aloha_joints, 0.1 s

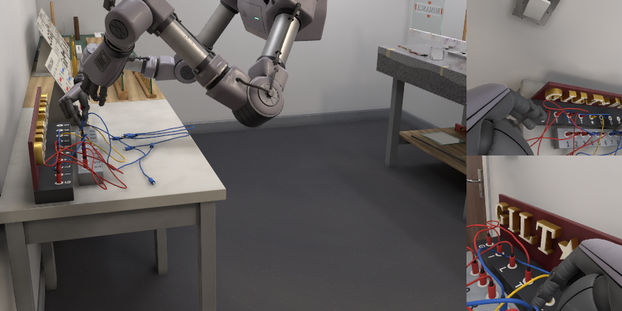R joints 25 15 78 62 -80 -24, 572 -222 119, -18 49 -85, 85 51 12, 0, tips 12 36 124, 21 57 126, 5 44 65, -12 42 58, -28 40 52. L joints 29 38 112 84 -100 69, 498 250 369, -33 -83 -46, -84 3 55, 96, tips 15 12 123, 26 -105 124, 5 -106 125, -16 -106 122, -40 -102 103. Torso joints 586. Base. Camera 580 1627 648, -25 -91 -34, -96 26 0
[0.510, 0.658, 1.947, 1.466, -1.750, 1.201, 1.00, 0.015, 0.012, 0.123, 0.026, -0.105, 0.124, 0.005, -0.106, 0.125, -0.016, -0.106, 0.122, -0.040, -0.102, 0.103, 0.445, 0.270, 1.367, 1.075, -1.398, -0.412, 0.00, 0.012, 0.036, 0.124, 0.021, 0.057, 0.126, 0.005, 0.044, 0.065, -0.012, 0.042, 0.058, -0.028, 0.040, 0.052, 0.586, 0.000, 0.000, 0.000]

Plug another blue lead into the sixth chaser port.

[0.511, 0.659, 1.947, 1.467, -1.751, 1.201, 1.00, 0.015, 0.012, 0.123, 0.026, -0.105, 0.124, 0.005, -0.106, 0.125, -0.016, -0.106, 0.122, -0.040, -0.102, 0.103, 0.492, 0.245, 1.249, 0.993, -1.417, -0.251, 0.00, 0.014, 0.044, 0.122, 0.021, 0.048, 0.123, 0.005, 0.044, 0.064, -0.012, 0.042, 0.058, -0.027, 0.040, 0.052, 0.586, 0.000, 0.000, 0.000]
